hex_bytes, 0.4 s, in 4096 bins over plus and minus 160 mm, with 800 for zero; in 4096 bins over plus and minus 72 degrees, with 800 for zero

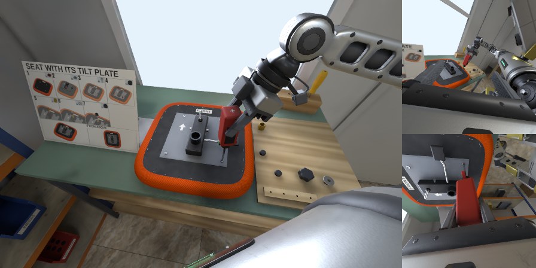R 67 275 263, -46 88 -7, 14 0 -99, 42. L -346 101 42, 83 7 55, 55 -17 -82, 110. Base. Head -21 50. Camera 517, 0 77 64, 100 0 0

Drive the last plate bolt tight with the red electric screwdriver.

8127FA80C800800800FCE800800800800800800000800800800800800
